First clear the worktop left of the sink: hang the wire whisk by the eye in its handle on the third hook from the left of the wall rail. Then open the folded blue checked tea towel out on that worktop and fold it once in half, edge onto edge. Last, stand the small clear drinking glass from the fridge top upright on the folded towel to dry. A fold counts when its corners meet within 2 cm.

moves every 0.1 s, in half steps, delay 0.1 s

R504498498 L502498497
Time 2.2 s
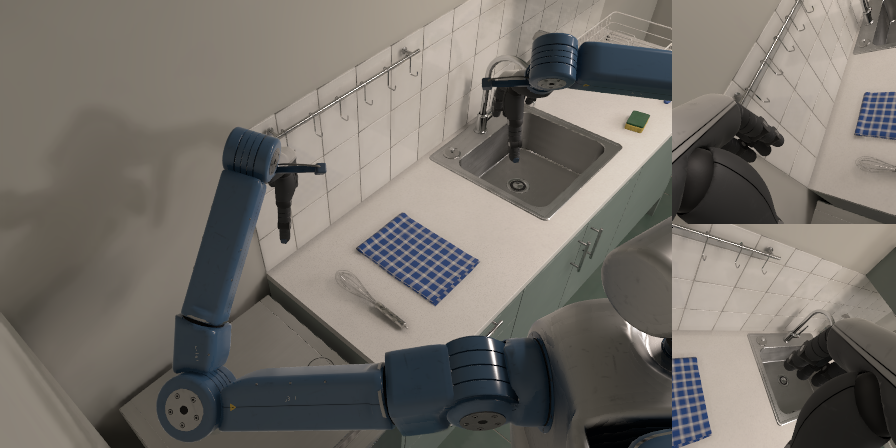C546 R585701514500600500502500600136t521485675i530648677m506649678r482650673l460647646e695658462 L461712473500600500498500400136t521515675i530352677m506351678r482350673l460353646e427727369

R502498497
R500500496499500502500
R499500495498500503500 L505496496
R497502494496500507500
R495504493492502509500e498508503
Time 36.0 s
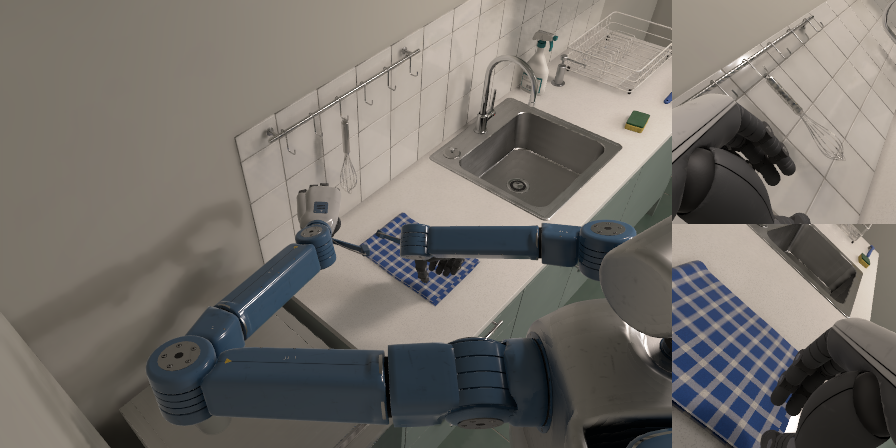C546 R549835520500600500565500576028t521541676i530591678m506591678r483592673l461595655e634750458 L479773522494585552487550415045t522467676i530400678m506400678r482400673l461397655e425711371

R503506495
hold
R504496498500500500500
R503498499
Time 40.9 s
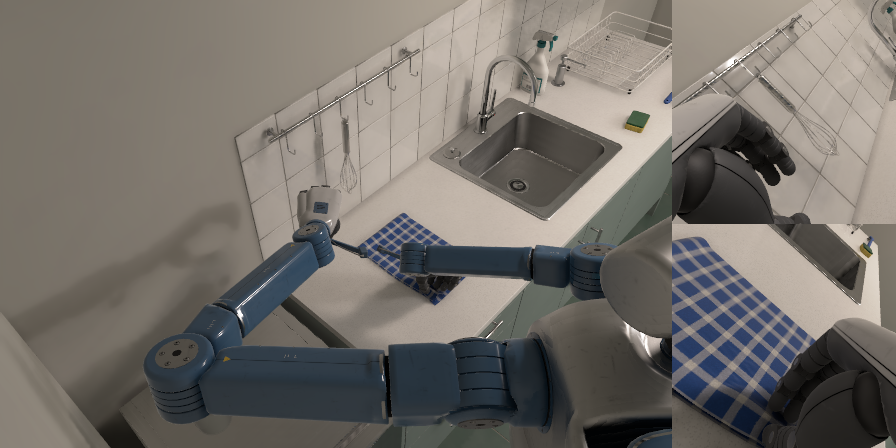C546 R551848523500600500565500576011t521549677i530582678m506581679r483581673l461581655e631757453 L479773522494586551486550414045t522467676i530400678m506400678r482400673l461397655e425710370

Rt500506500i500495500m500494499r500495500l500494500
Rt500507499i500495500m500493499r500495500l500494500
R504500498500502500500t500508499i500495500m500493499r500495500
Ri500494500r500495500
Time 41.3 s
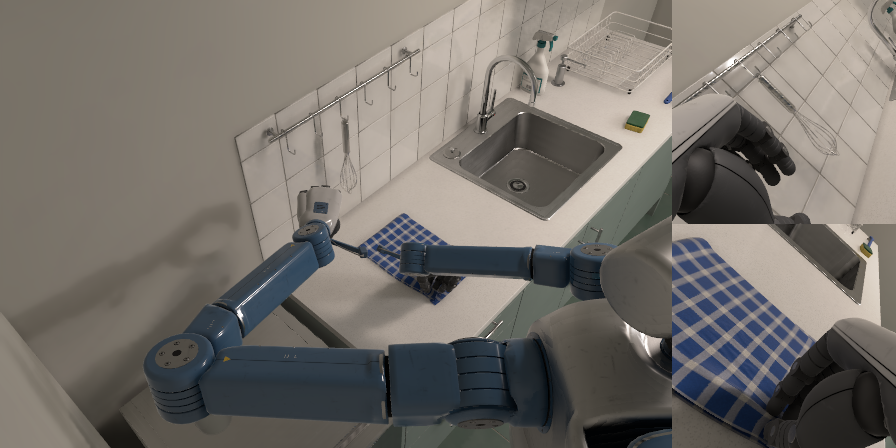C546 R551848523500600500566500575000t521554677i530575678m506573679r482574673l460573655e631757453 L479773522494586551486550414045t522467676i530400678m506400678r482400673l461397655e425710370

Rt500502499i500494499m500496499r500496500
Rt501509497
Rt502516496i499492497m501494498
Rt502523493i499493496m501494497
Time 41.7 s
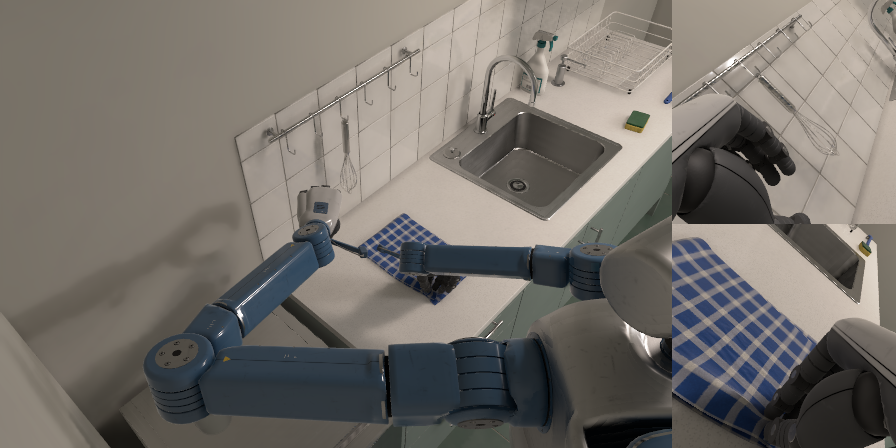C546 R551848523500600500566500575000t521552678i530571678m506572679r482570673l461573655e631757453 L479773522494586551486550414045t522467676i530400678m506400678r482400673l461397655e425710371

hold
R504500498 L502498497
Ri500492497m500494497
R504500498
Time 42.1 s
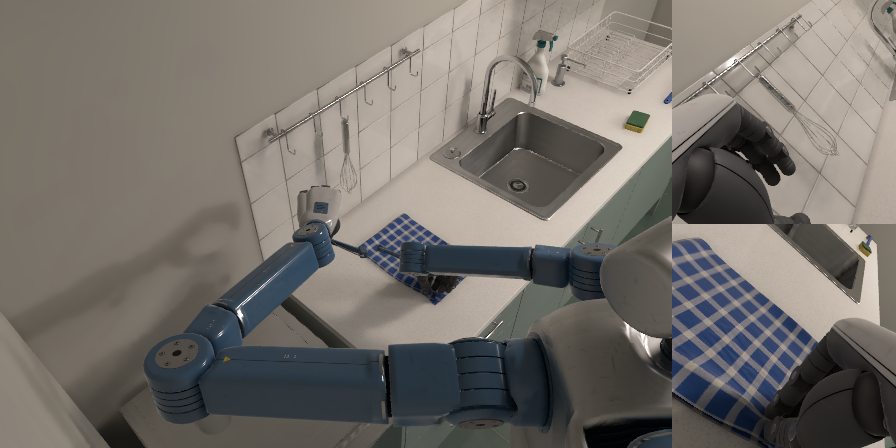C546 R551848523500600500566500575000t521553678i530571678m506571678r482570673l461573655e631757453 L479773522494586551486550414045t522467676i530400678m506400678r482400673l461397655e425710371

hold
hold
R507476499
R510450503
R511430509502498501500
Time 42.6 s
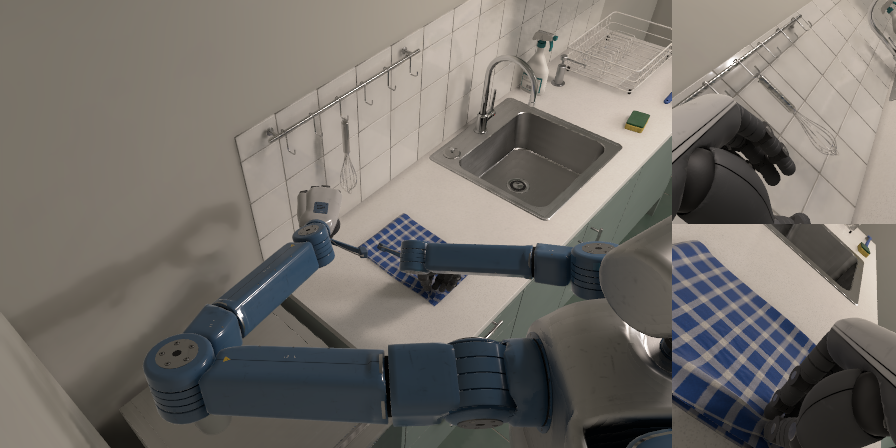C546 R552843524500600500566500575000t521553678i530571678m506569678r482570673l461573655e633755455 L479773522494586551486550414045t522467676i530400678m506400678r482400673l461397655e425710371

R512422507502496501500
R512414507502496501500e522460526
R510408506503494502500e524456527
R509398508506492501500e526454526
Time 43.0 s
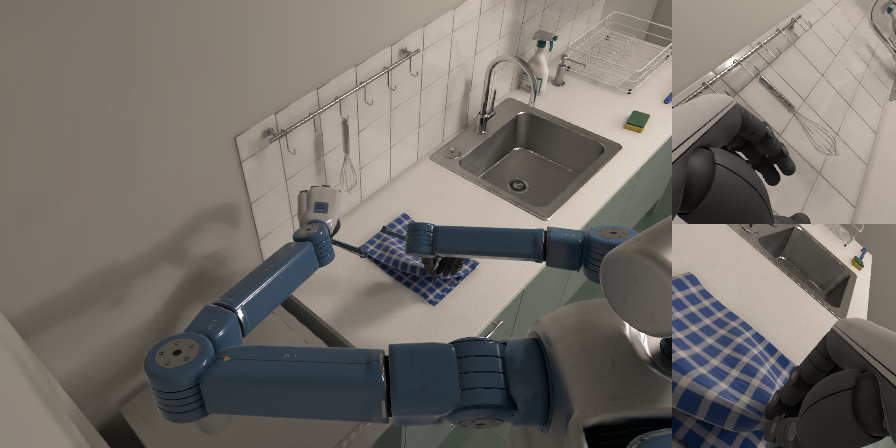C546 R554823526499600504563498578000t521553678i530571678m506569678r482570673l461573655e641748461 L479773522494586551486550414045t522467676i530400678m506400678r482400673l461397655e425710370

R509394508506490501500e527452525
R509392508508488502500e526452524
R511392509508488502500e527450522
R509390508508488502500e523450520
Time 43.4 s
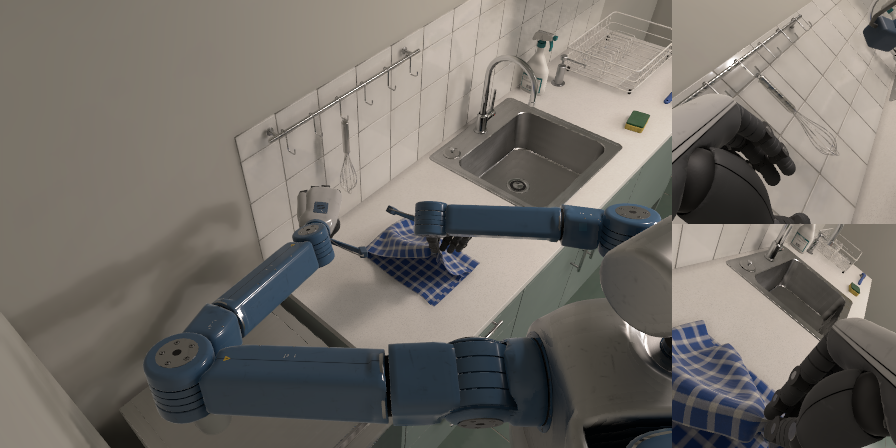C546 R555800528496599510556494583000t521553678i530571678m506569678r482570673l461573655e650738466 L479773522494586551486550414045t522467676i530400678m506400678r482400673l461397655e425710370

R509390508508490502500e521446519
R509392508508490502500e519422523
R509392508508488502500e525414521 L504498493501500503500
R510390506508488502500e519428515 L518504480502506508500
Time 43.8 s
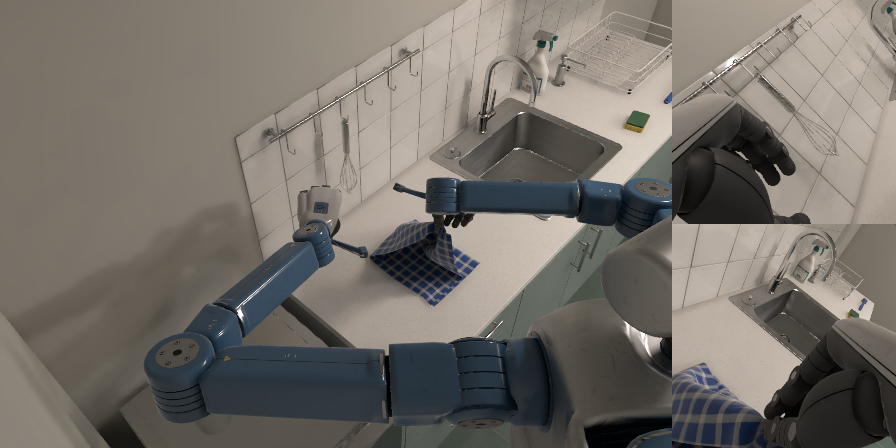C546 R556780531494599516550489586000t521553678i530571678m506569678r482570673l461573655e657722471 L479773522494586551485550414045t522467676i530400678m506400678r482400673l461397655e425710370

R510392506507490504500e517444510 L534512464504514514500
R510392506507490504500e521446507 L549520450505520519500
R512392507508488502500e522448506 L560526440506526522500
R510394506510488503500e519452504 L563528434507528525500
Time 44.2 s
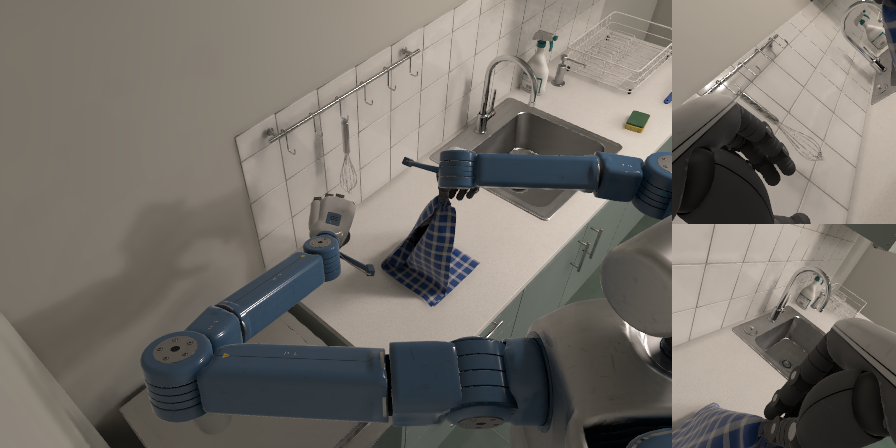C546 R558757533491597521543485589000t521553678i530571678m506569678r482570673l461573655e663710473 L489778513490583555467550420045t522467676i530400678m506400678r482400673l461397655e424705369

R509392508510490503500e515448502 L564528433507528525500
R509394508508490502500e515450502 L563530434507528525500e500500500
R509394508508488502500e519452499 L563530437507528525500
R511394509510488503500e517450498 L564530440505528524500
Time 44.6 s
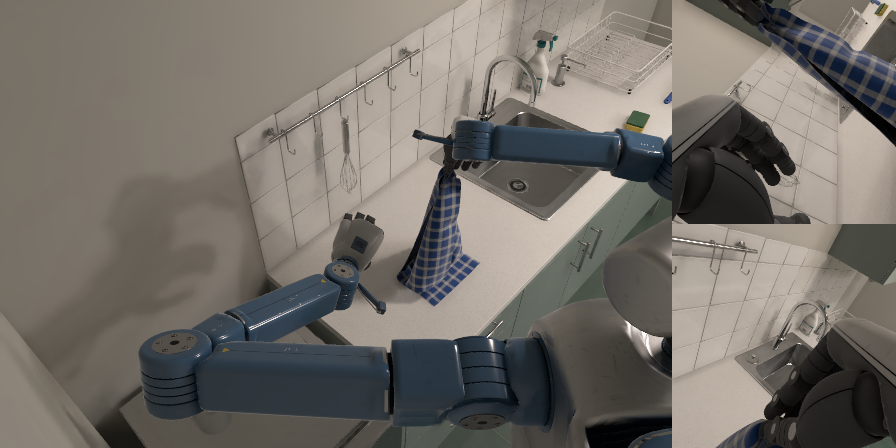C546 R559734535487596526535480591000t521553678i530571678m506569678r482570673l461573655e668698473 L503784499487577563442546433045t522467676i530400678m506400678r482400673l461397655e424702368

R509392508510490503500e518452496 L564528444505528524500
R510392506509490505500e514456496 L566528448507530525500
R512394507509488505500e519456495 L567528451507530525500
R512394507510488503500e517458494 L569528456505528524500
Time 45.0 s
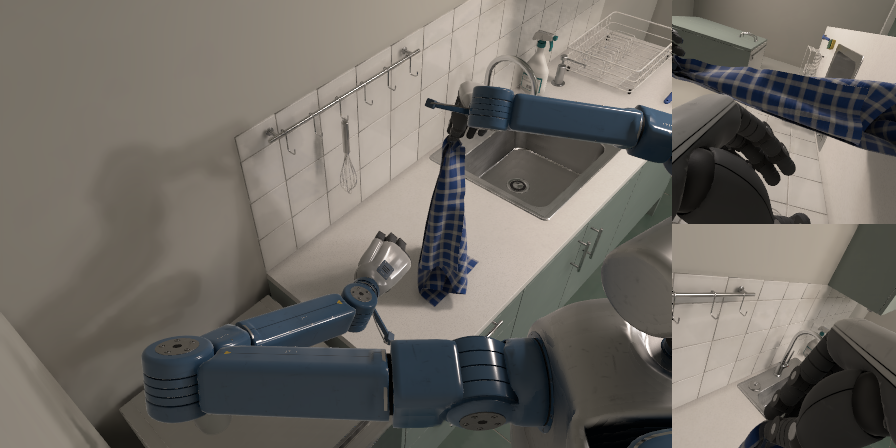C546 R561708538482593532527474593000t521553678i530571678m506569678r482570673l461573655e673687472 L518791488488570571419534452045t522467676i530400678m506400678r482400673l461397655e424707368

R510394506510490503500e511458493 L570526462505528524500
R510394506510490503500e509458492 L568526465507528525500
R510394506510488503500e509460492 L568524470507528525500
R510396506510490503500e508460491 L570524473505528524500
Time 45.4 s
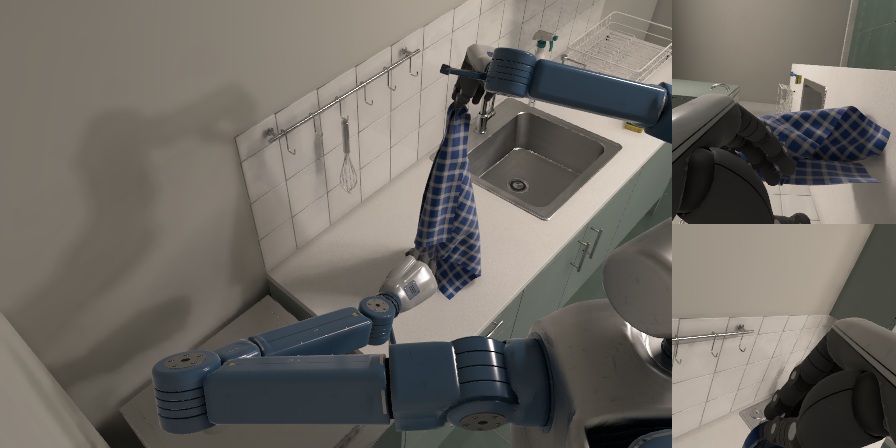C546 R562685540478591536520468593000t521553678i530571678m506569678r482570673l461573655e677677470 L533797481490563577406519472045t522467676i530400678m506400678r482400673l461397655e426721369

R510404506509490505500e505464491 L575522478505530524500
R510424503507492504500 L573522482506528522500
R510448503505496503500 L568520486506526522500
R504474500505498503500 L553516488504522518500
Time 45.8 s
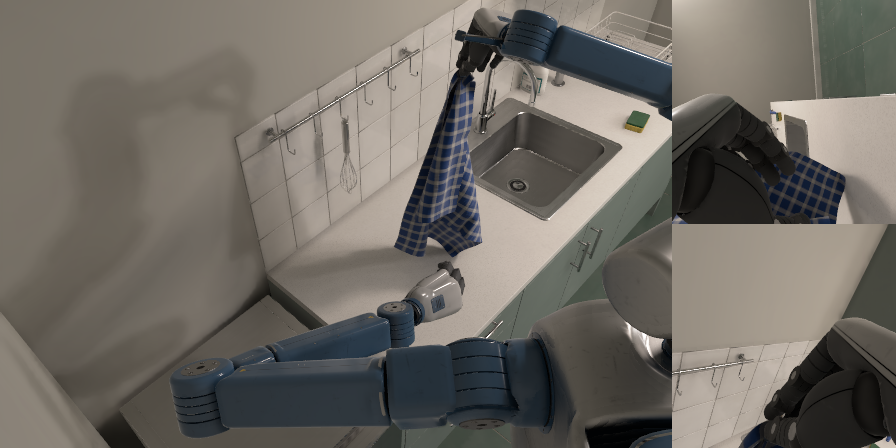C546 R564671542475589538516465592000t521553678i530571678m506569678r482570673l461573655e678670469 L546801478494558581401505490045t522467676i530400678m506400678r482400673l461397655e429734375

L537510491503516511500
L517504494501508505500
R503496495 L505500496
hold
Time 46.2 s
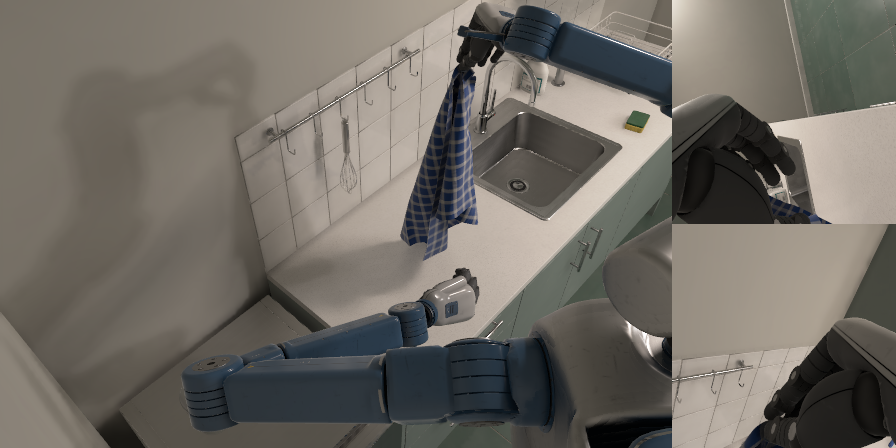C546 R563670542474588539516464592000t521553678i530571678m506569677r482570673l461573655e678670469 L551803478497557582400499497045t522467676i530400678m506400678r482400673l461397655e431737378

hold
hold
hold
R504500498
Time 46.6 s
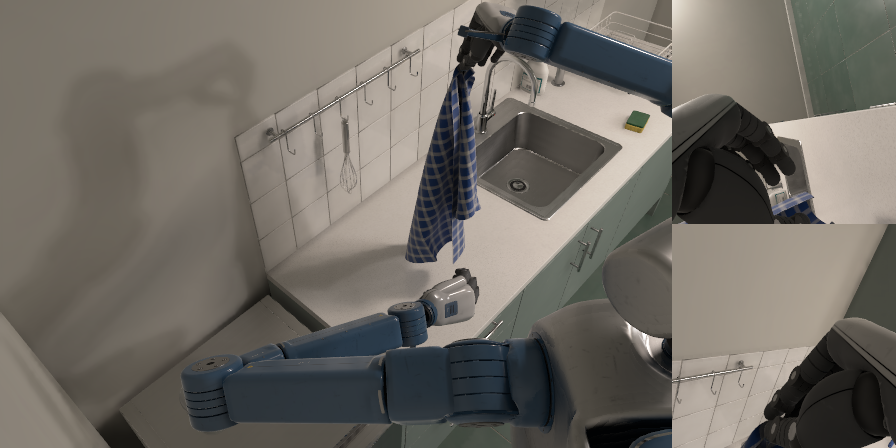C546 R564670542474588540516464592000t521553678i530571678m506569677r482570673l461573655e679670469 L551803478497557582400499497045t522467676i530400678m506400678r482400673l461397655e431737378

R505500496 L501500498
hold
hold
hold
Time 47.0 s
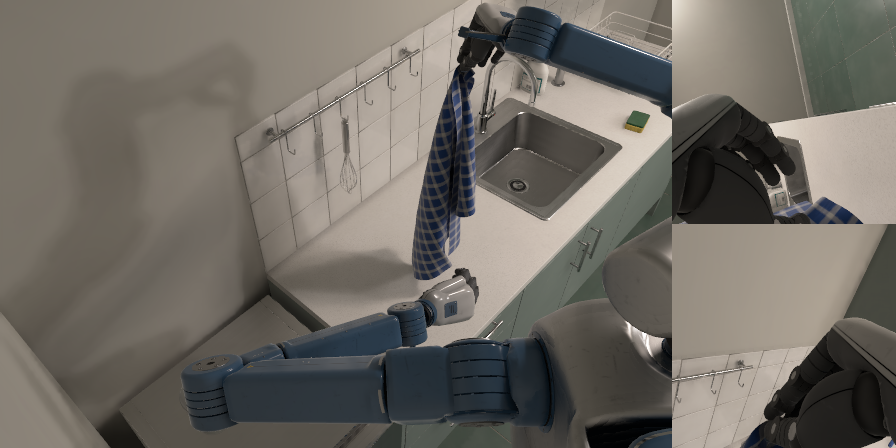C546 R564671542474588540516464592000t521553678i530571678m506569678r482570673l461573655e679671469 L551803478497557582400500497045t522467676i530400678m506400678r482400673l461397655e431737378

hold
hold
hold
hold
